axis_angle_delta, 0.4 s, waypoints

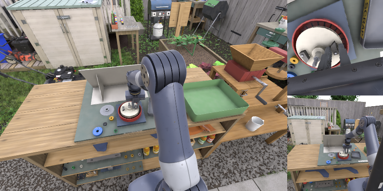R 544 71 85, 0 0 -100, -7 -100 0, 20. Base. Camera 21 136 690, 70 -15 -70, -22 -98 0

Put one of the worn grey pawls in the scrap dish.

position: 0.0 0.0 0.0; rotation: 0.29 -0.96 0.03 0.1; gripper: 0.0
base: 0.0 0.0 0.0
